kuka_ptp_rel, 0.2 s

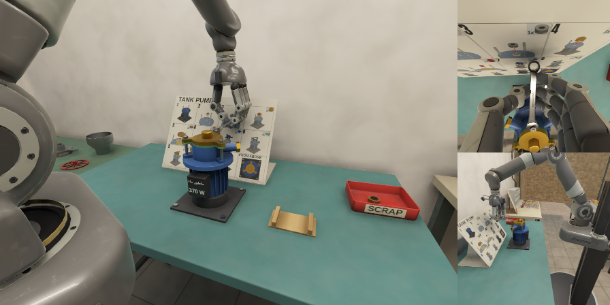R joints -24 31 -2 86 -24 75 76, 622 216 210, 2 -7 -100, 30 -95 7, 7, tips 0 -17 176, 30 12 178, 0 13 177, -30 13 178. Torso joints 732. Camera 104 -285 371, 66 66 -36, 70 -71 -2

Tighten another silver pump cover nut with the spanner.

PTP_REL {A1 -0.04, A2 0.16, A3 -0.82, A4 -0.22, A5 0.37, A6 0.42, A7 2.30}
GRIP(0.0)
